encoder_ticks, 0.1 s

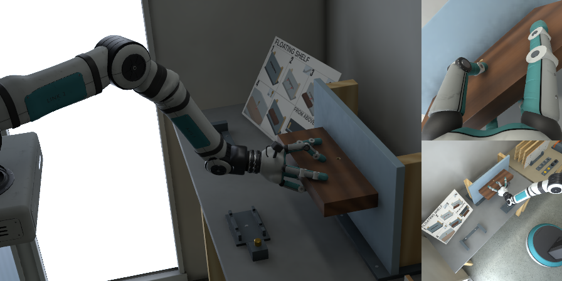R joints -29 78 72 51 -60 156, 820 224 169, 95 -25 -17, -17 3 -99, 37, tips 0 -26 146, 96 -31 142, 15 22 146, -15 22 146, -89 -30 145. Torso joints 899. Base. Camera 364 -1113 1002, 12 88 -46, 98 -18 -9
1721,2931,2869,2632,1369,3823,37,0,-26,146,96,-31,142,15,22,146,-15,22,146,-89,-30,145,899,0,0,2048

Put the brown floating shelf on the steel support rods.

1724,2934,2860,2630,1374,3819,22,0,0,131,96,-31,142,19,-3,136,-20,-4,136,-90,-30,145,899,0,0,2048
